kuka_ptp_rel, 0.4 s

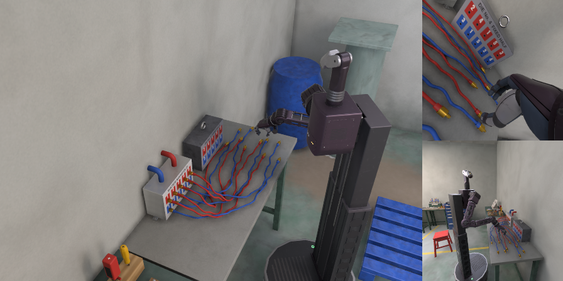R joints -39 16 37 125 12 -62 13, 217 -447 136, -10 -22 -97, 85 -53 3, 34, tips 12 16 104, 20 63 105, 5 63 105, -9 34 56, -18 33 50. Torso joints 850. Base. Camera 643 1301 1508, -6 -78 -62, -99 10 -3

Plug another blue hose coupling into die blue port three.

PTP_REL {A1 0.05, A2 -0.06, A3 -0.07, A4 0.12, A5 -0.14, A6 -0.12, A7 0.03}
GRIP(34.2)
SET_base({forward -32.5, left -53.2, turn_left 0.01})
